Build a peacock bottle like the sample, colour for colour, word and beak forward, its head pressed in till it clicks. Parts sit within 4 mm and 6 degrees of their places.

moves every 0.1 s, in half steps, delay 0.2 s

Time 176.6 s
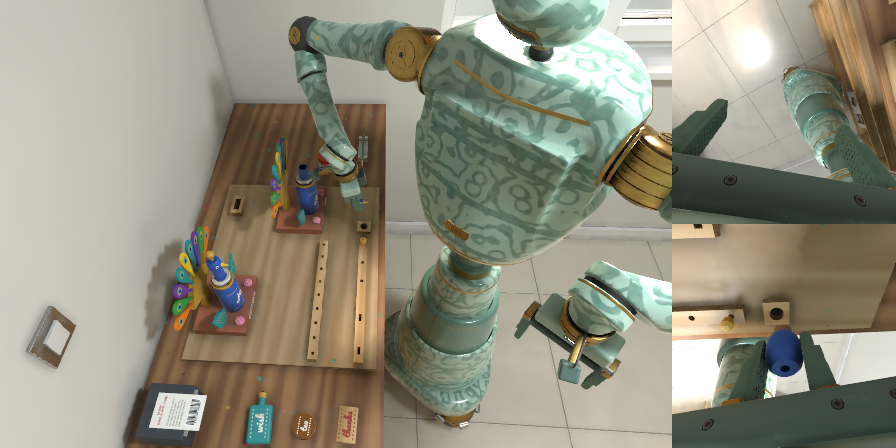C554 R501748457521598503485500599032e475645509 L581689318499600500429500571110e651629302

R423438534
R420440534
R420438534
R423440534
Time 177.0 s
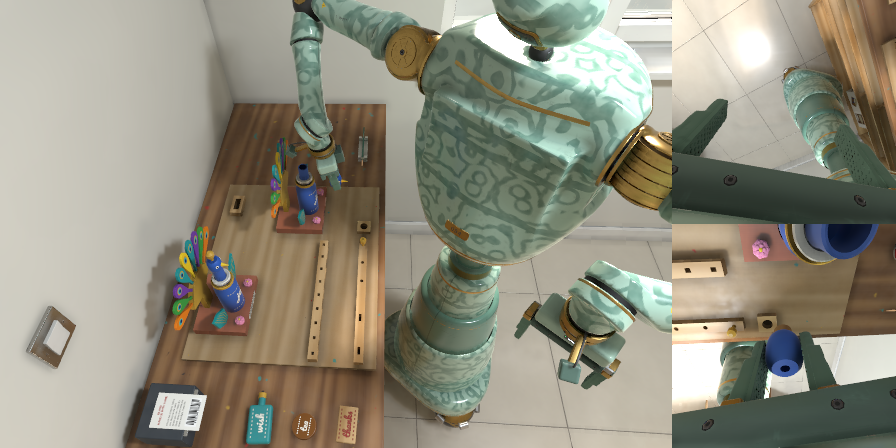C554 R485733463521598504485499599032e480630515 L581689318499600500429500571110e651629302

R428446530
R449474520
R472502512
R488510506
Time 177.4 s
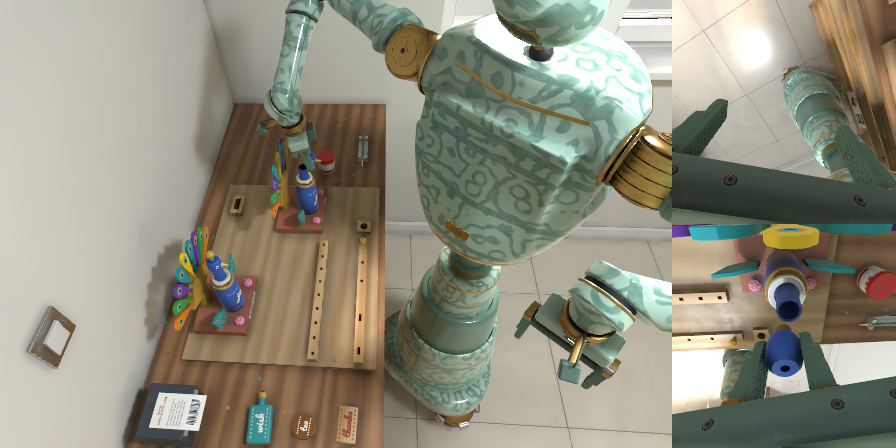C554 R468722471521598504485499599032e484623517 L581689318499600500429500571110e651629302

hold
hold
hold
R503504500
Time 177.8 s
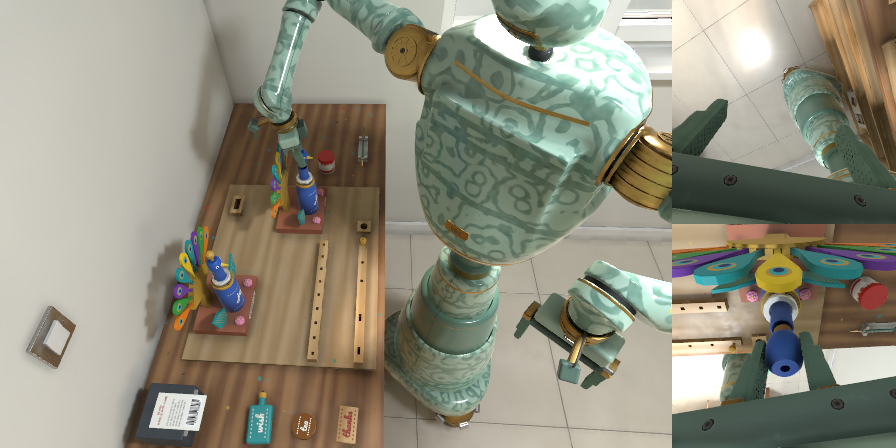C554 R466723471521598504485499599032e484624517 L581689318499600500429500571110e651629302

R501510498
R500512500
R500510500
R502506501
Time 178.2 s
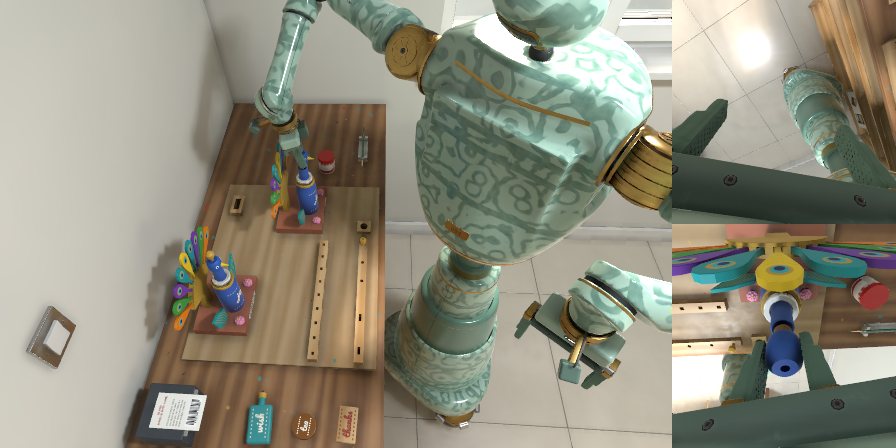C554 R466724471521598505485499599032e483625517 L581689318499600500429500571110e651629302

R502502501
hold
hold
R500508500
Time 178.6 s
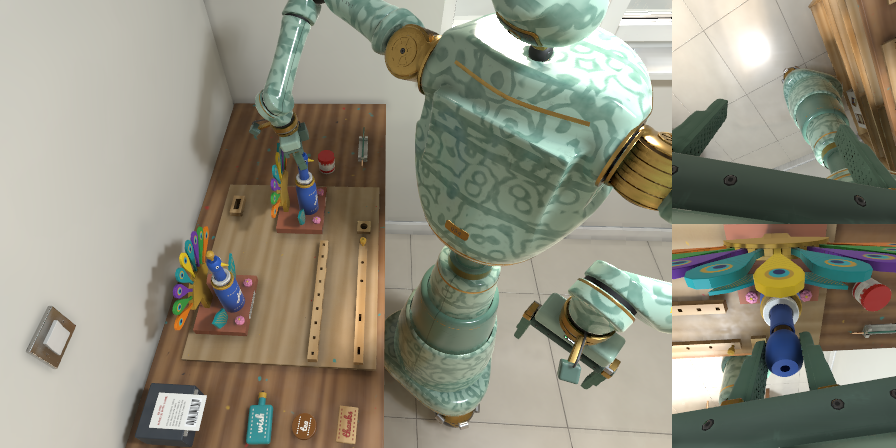C554 R466726471520598504485499599032e483625516 L581689318499600500429500571110e651629302

R500516500
R500518500
R502514501499500502500
R504516501
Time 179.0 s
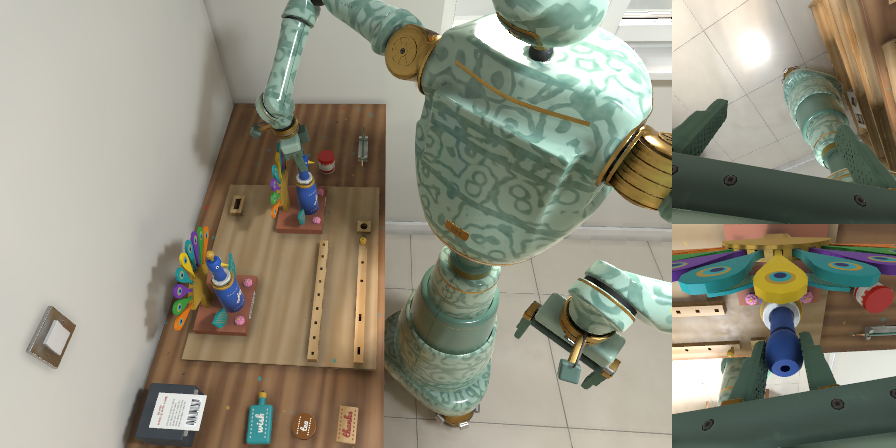C554 R466728471520598504485499599032e482627516 L581689318499600500429500571110e651629302

R504522501
hold
hold
R500514503
